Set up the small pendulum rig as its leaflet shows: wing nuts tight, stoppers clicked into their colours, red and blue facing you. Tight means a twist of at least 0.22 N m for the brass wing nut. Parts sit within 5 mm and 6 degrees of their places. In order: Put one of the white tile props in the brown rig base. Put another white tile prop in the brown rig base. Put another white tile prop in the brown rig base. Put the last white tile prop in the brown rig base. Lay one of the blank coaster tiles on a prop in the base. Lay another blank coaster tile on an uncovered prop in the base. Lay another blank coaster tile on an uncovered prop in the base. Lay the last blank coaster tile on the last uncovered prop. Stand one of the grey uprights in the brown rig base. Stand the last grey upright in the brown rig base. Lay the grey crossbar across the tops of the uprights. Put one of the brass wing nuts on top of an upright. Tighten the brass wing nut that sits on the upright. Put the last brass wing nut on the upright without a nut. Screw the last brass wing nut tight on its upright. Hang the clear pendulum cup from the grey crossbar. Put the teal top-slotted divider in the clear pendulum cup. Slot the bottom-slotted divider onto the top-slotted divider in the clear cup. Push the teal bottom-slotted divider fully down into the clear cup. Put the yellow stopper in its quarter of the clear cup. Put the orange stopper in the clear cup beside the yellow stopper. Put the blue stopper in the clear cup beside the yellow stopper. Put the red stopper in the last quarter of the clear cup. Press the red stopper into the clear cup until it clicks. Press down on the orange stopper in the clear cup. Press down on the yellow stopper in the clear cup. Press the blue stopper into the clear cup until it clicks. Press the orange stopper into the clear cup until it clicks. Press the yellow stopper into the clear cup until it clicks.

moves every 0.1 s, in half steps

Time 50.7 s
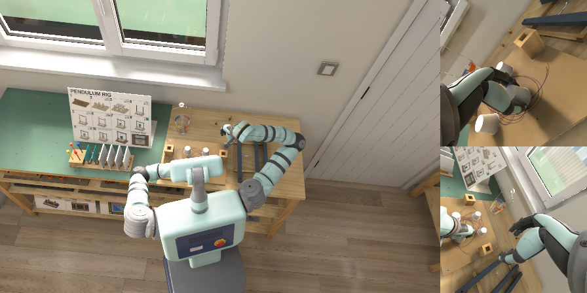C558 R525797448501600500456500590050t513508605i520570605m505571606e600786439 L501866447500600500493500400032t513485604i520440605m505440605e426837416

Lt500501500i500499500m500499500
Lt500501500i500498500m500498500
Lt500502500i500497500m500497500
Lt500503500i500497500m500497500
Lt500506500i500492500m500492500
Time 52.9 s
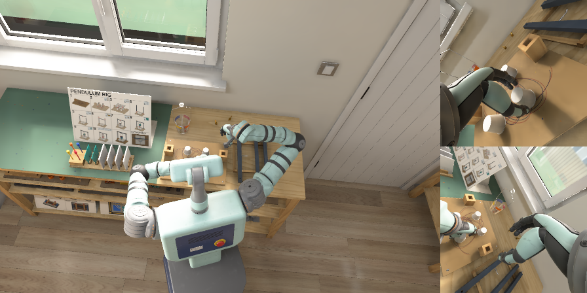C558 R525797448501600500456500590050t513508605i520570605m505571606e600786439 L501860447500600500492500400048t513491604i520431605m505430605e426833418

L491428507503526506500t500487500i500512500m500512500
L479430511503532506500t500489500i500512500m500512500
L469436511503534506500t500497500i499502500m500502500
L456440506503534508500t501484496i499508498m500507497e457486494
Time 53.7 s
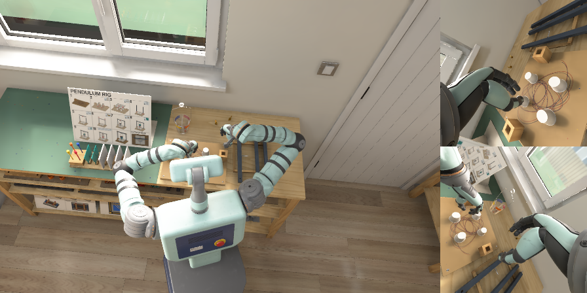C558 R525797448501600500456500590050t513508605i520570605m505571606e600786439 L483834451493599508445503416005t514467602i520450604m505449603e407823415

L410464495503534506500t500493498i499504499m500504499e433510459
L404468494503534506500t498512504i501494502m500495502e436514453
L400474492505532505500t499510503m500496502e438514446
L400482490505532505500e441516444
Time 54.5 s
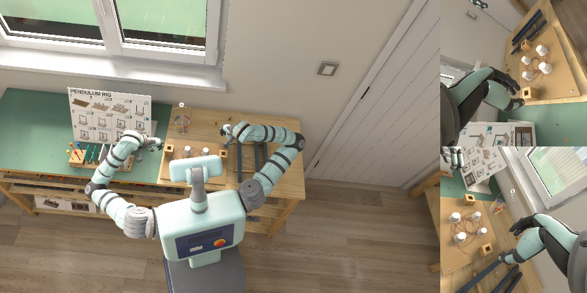C558 R525797448501600500456500590050t513508605i520570605m505571606e600786439 L440825448494598519411504454017t512475604i520446605m505446605e382830391

L398512483505532505500e472518446
L400520482505532505500e478520449
L403528484507532505500e483520454
L409534485507532505500e490520457
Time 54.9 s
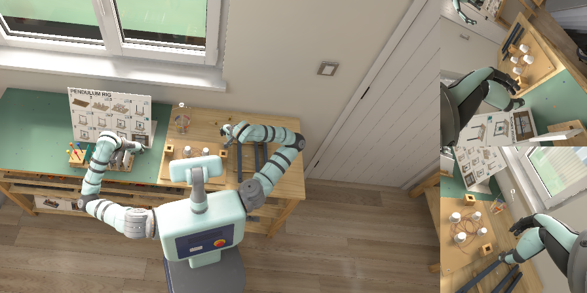C558 R525797448501600500456500590050t513508605i520570605m505571606e600786439 L418830444497596526403503478017t512475604i520446605m505446605e377834379

L415542486507534505500e495522464
L428550488509534505500e502524473
L442554490509530505500e505526481
L467534495505518503500
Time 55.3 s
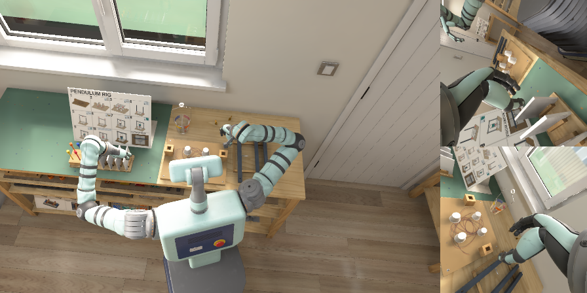C558 R525797448501600500456500590050t513508605i520570605m505571606e600786439 L402840442502594534400501503017t512475604i520446605m505446605e376839372

hold
hold
L502498498
hold
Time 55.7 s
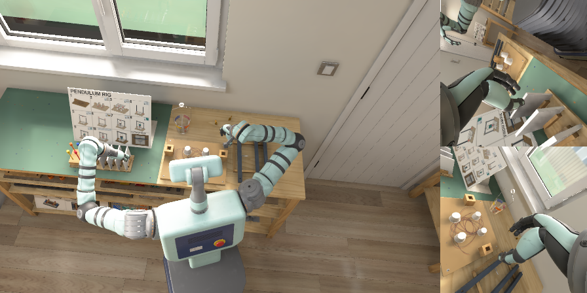C558 R525797448501600500456500590050t513508605i520570605m505571606e600786439 L400841442502594534400500505017t512475604i520446605m505446605e377840372

L500498498500500500500
hold
hold
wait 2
L504498499
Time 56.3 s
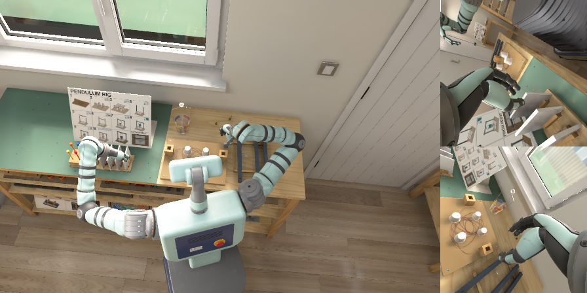C558 R525797448501600500456500590050t513508605i520570605m505571606e600786439 L400842442502594534400500506017t512475604i520446605m505446605e377840372

hold
hold
hold
L505510503
L507524509
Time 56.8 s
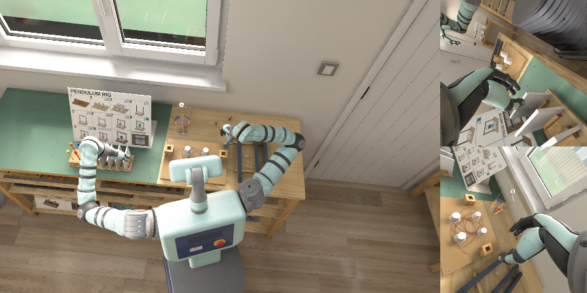C558 R525797448501600500456500590050t513508605i520570605m505571606e600786439 L401843443502594534400500506017t512475604i520446605m505446605e377841372

L506526511
L503524510
L501524508
L501520506
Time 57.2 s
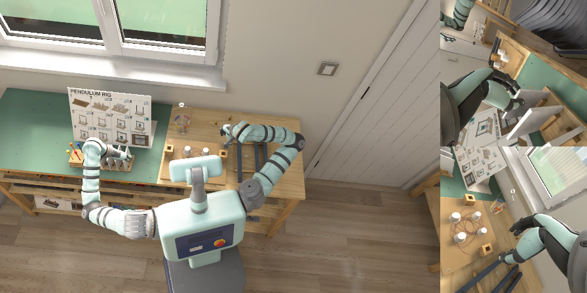C558 R525797448501600500456500590050t513508605i520570605m505571606e600786439 L402849446503594534400501506017t512475604i520446605m505446605e380845373

L500512502
hold
hold
L502496498t500497500i500502500m500503500
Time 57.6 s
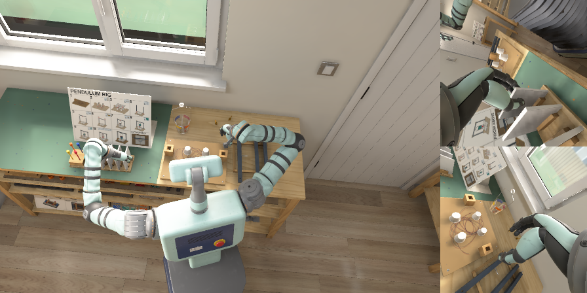C558 R525797448501600500456500590050t513508605i520570605m505571606e600786439 L402851446502594534400501506017t512475604i520446605m505446605e381846373

Lt500495500i500504500m500505500
Lt500495500i500504500m500505500
Lt500495500i500505500m500505500
Lt500496500i500505500m500505500
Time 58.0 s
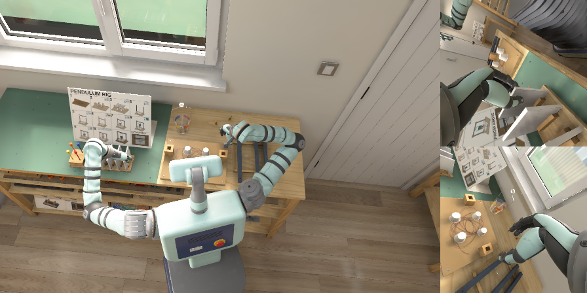C558 R525797448501600500456500590050t513508605i520570605m505571606e600786439 L402851446502594534400501506006t513470605i520451605m505452605e381846373

Lt500496500i500505500m500505500
Lt500501500i500505500m500500499
Lt500498499i500502500m500502499
Lt501493498i499501499m500503499
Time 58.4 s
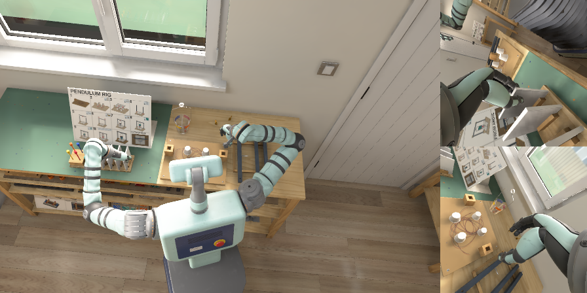C558 R525797448501600500456500590050t513508605i520570605m505571606e600786439 L402851446502594534400500506004t512470605i521454606m505454605e381846373

Lt501488496i498503498m500505498
Lt501487496i498504498m500506498
Li499505498m499506497
hold
hold
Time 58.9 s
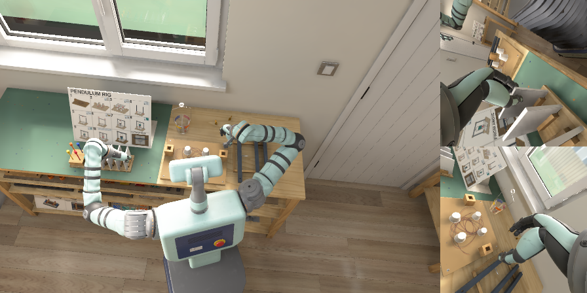C558 R525797448501600500456500590050t513508605i520570605m505571606e600786439 L402851446502594534400501506001t512468604i520454605m505454605e381846373

R502452498504504501500 L500474498e497486510
R502408498508508503500 L500452498500502500500e488472516
R499404494513514506500e489428481 L504446497507504505500
R499418494515518508500e493436477 L508448497514506510500
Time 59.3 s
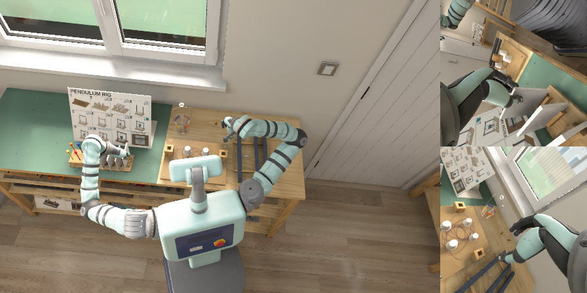C558 R525780448499600508464492593050t513508605i520570605m505571606e599775436 L402842446500593537400497508001t512468604i520454605m505454605e379841375

R501416496517518508500e494440475 L514452500520510515500
R503418495515516508500e491446477 L520460501525514519500
R503446495e492468487 L531462504525514521500
R502480498 L541464506525514521500
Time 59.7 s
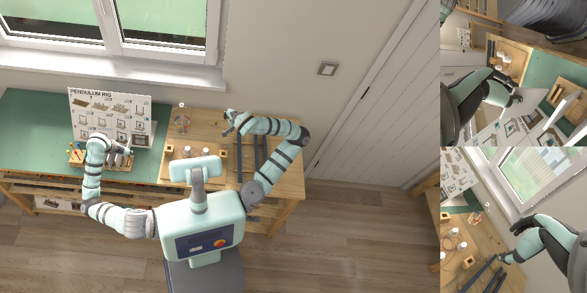C558 R525767448496599516473484595050t513508605i520570605m505571606e597764431 L407833447492584553403481515001t512468604i520454605m505454605e379839378

L550470509525514521500
L556470510526514523500
L564472511524516523500e526504543
L568472510523516521500e531502548
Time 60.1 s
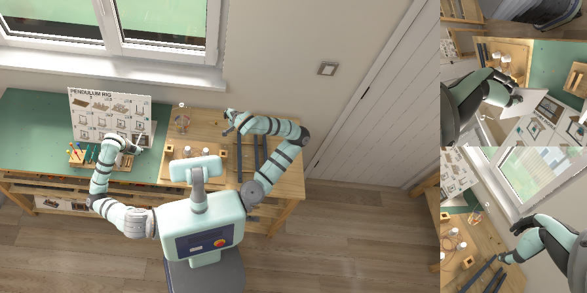C558 R525767448496599516473484595050t513508605i520570605m505571606e597764431 L420827451485571569410461521001t512468604i520454605m505454605e383840385

L574474511523516521500e535500547
L576478511524516523500e539498549
L578480511524516523500e543500548
L581484512522516523500e548500550
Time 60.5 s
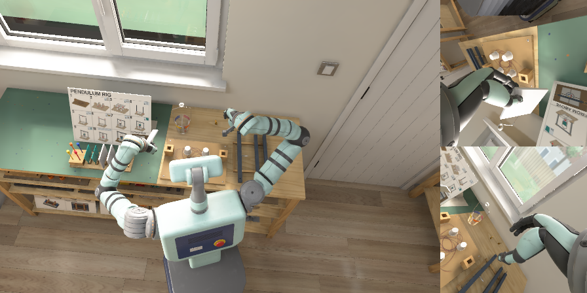C558 R525767448496599516473484595050t513508605i520570605m505571606e597764431 L437823455483555582422442522001t512468604i520454605m505454605e391839396

L582486510522516523500e553500547
L582488508522518523500
L580492508522518523500e544492536
L578496507520518523500
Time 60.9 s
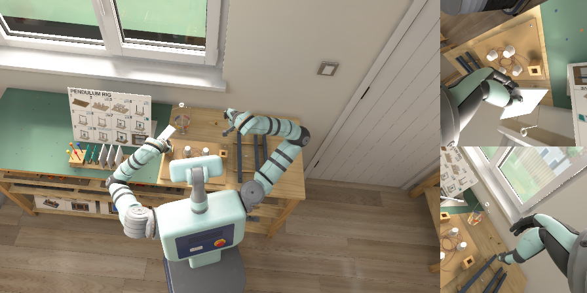C558 R525767448496599516473484595050t513508605i520570605m505571606e597764431 L455821458485538591437425521001t512468604i520454605m505454605e401837405

L573500503519520521500
L569504502519520521500
L565508501520520523500e559524514
L561514499518520524500e557532506
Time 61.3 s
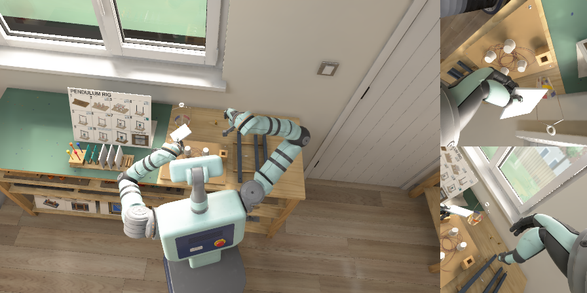C558 R525767448495599516473484595050t513508605i520570605m505571606e597764431 L470822459494522597455412517001t512468604i520454605m505454605e413839411

L554520498517522522500
L550524497517522522500
L544530496517522522500
L538534496515524522500
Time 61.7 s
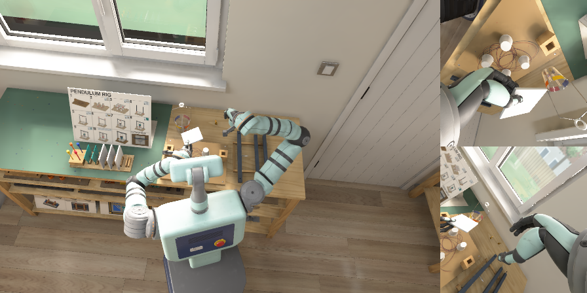C558 R525767448495599516473484595050t513508605i520570605m505571606e597764431 L482829459508510599473404512001t512468605i520454605m505455605e421846409

L532544495515526522500
L528552498515526520500
L527562502513528518500
R497496496 L527570506513528518500
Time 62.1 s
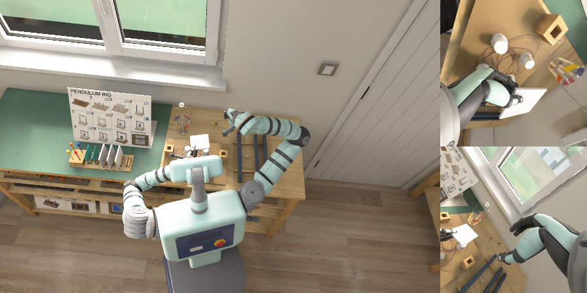C558 R525767448495599516472484595050t513508605i520570605m505571606e597764431 L489841460527502596491401505001t512469605i520454605m505455605e418850405

L530578512513528516500
L529578516510526515500
L516548510505518509500
L504516501
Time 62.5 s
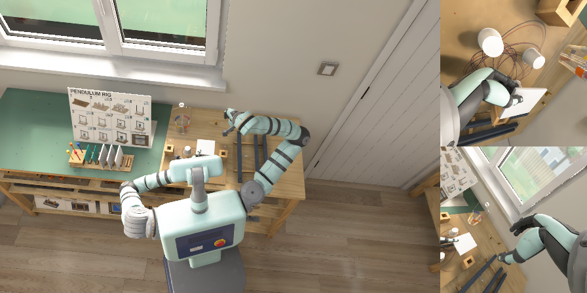C558 R525767448495599516473484595050t513508605i520570605m505571606e597764431 L495855463541499591501400499001t512469605i520454605m505455605e413850403

L500500498
Lt500489496i499504498m500507496
hold
L498496498
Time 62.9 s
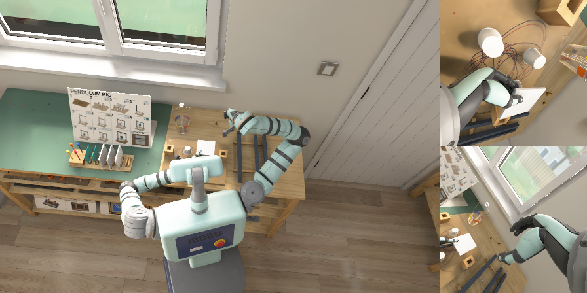C558 R525767448495599516473484595050t513508605i520570605m505571606e597764431 L495855463541500591500400499001t512469605i520454605m505455605e413850403

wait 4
R497496496
hold
hold
L498504498506500499500i499503499m499506497e496510488
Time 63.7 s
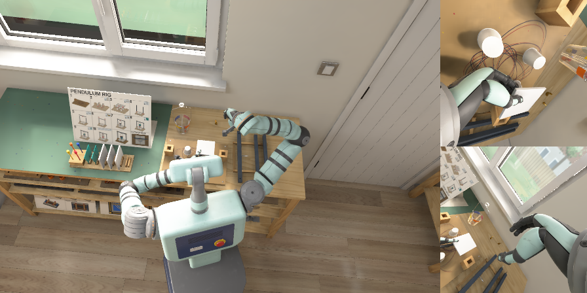C558 R525767448495599516473484595050t513508605i520570605m505571606e597764431 L495855463541499591500400499001t512469605i520454605m505455605e413850403

L498512498512502496500
L500516498514502496500
L500518498514502498500
R497496496 L500516498
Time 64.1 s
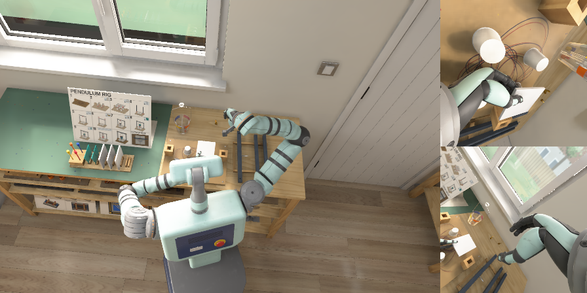C558 R525767448495599516473484595050t513508605i520570605m505571606e597764431 L495859463542490590498401490002t512469605i520454605m505455605e412853399

L499514496
L499506496502500500500
Lt500491497i500503499m500504498
L498500498498500500500t500497499i500501500m500501499
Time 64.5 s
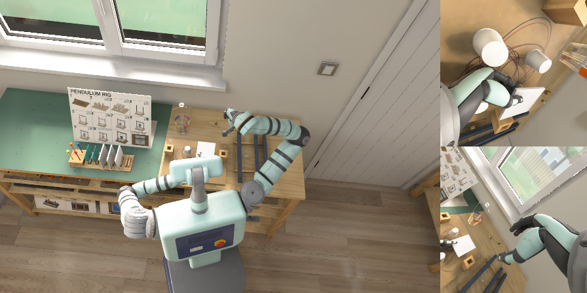C558 R525767448495599516473483595050t513508605i520570605m505571606e597763431 L495860463542490590498401489002t512469605i520454605m505455605e411854398

Lt500501500i500499500m500499500
L500498498498500500500t500501500i500499500m500499500
L500498498496500503500t500501500i500498500m500498500
Lt500502500i500497500m500496500
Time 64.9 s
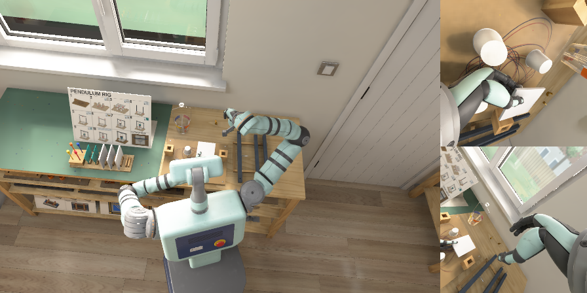C558 R525767448495599516472484595050t513508605i520570605m505571606e597764431 L495860463542493590500400492005t512472605i520452605m505455604e412853399

L497496496496500501500t500504499i500495500m500492500
L497496496492500503500t500504499i500495500m500490501
L499498496491500505500m501489502
L499500496491500505500t500501500m501489502
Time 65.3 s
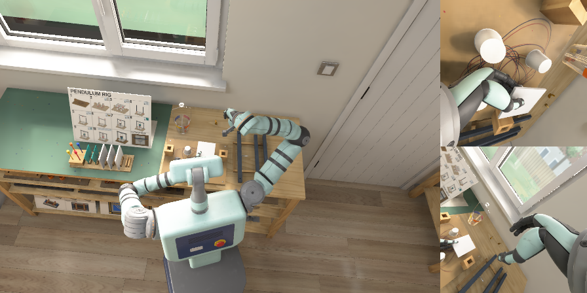C558 R525767448495599516473483595050t513508605i520570605m505571606e597763431 L495860463542499591502400498014t512475604i520447605m505451604e413852401

L497500496491500505500m501489502
L497500494492500503500m501489501
Lm501489501
hold
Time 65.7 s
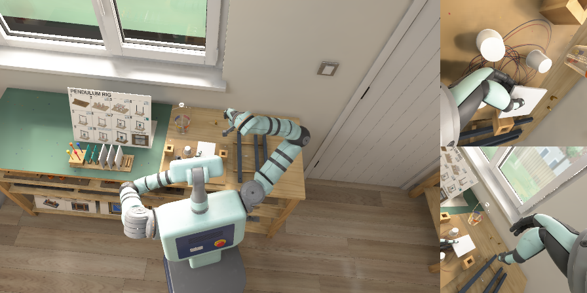C558 R525767448495599516473484595050t513508605i520570605m505571606e597763432 L495859463542503591504400502015t512475604i520447605m505448604e413851402

Lm501490502
L495504493m501490502
L486502476m501489502
L477500457498498500500i500499500
L477492453493494497500
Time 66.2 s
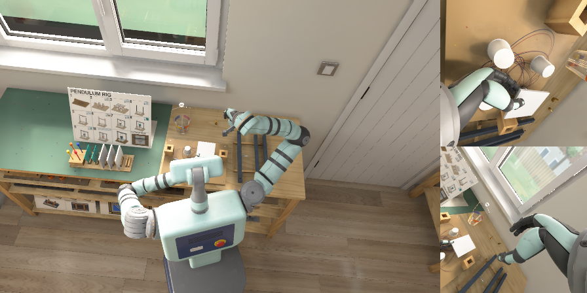C558 R525767448495599516472484595050t513508605i520570605m505571606e597764432 L492859458541504591503400503018t512475604i520446605m506444605e411852400

L480482460489490492500m500491501
L482472474482484486500e509514491
L484464488475480483500m499504500
L481462495475480481500m499508499
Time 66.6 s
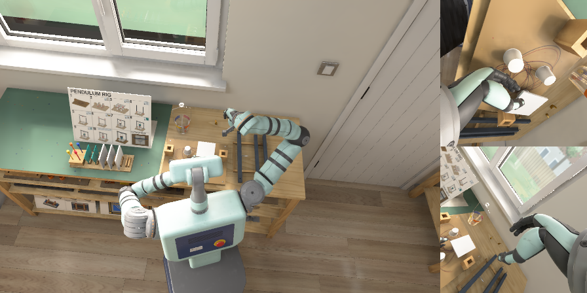C558 R525767448495599516473483595050t513508605i520570605m505571606e597763431 L488854453531514594491402518020t512475604i520446605m506439606e413854398

L473464498475478481500m500508499
L464466499475476481500
L458466502475478483500
L452466503475478483500m500501500
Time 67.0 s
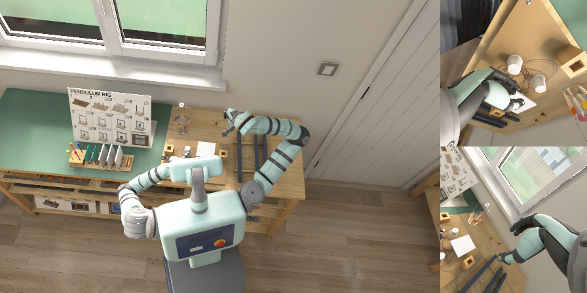C558 R525767448495599516472483595050t513508605i520570605m505571606e597763431 L480847454518529594474409533017t512475604i520446605m506446605e412851401

L448468504475476483500
L442470504475476483500e464472505
L436472505475476481500
L432472504475476481500
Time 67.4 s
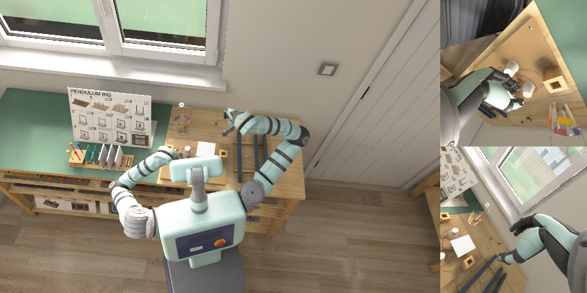C558 R525767448495599516472483595050t513508605i520570605m505571606e597764431 L466842455506545589455422543017t512475604i520446605m506446605e403844402

L427474501477476483500
L421476499477476483500e448472477
L417476498477476483500e450474473
L417478496477476483500e449472467
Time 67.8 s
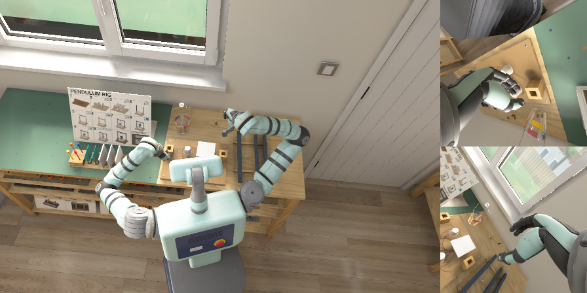C558 R525767448495599516472483595050t513508605i520570605m505571606e597764431 L448837455498560580437437545017t512475604i520446605m506446605e391837397

L414480492477476483500e448472463
L409480489477476483500e451472459
L409482487477474483500e455474456
L409484485477474481500
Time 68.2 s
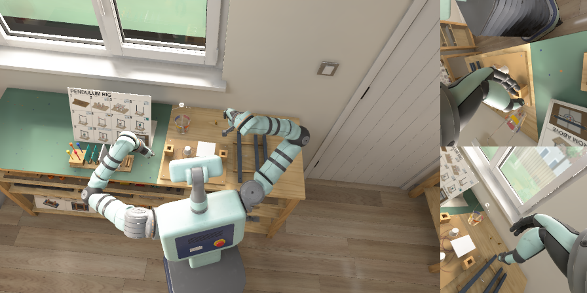C558 R525767448495599516472483595050t513508605i520570605m505571606e597763431 L428834452493574567421455541017t512475604i520446605m506446605e380831388

L411488483479474481500
L412490481479474483500
L414494480479476483500e473482455
L418498480479474483500e478488459
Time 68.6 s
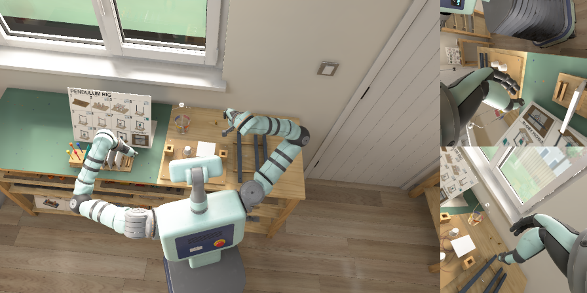C558 R525767448495599516472483595050t513508605i520570605m505571606e597763431 L409833447494584554409474531017t512475604i520446605m506446605e372826376

L424504479481474481500
L433512482481474481500
L441518484481474481500
L452528489481476481500
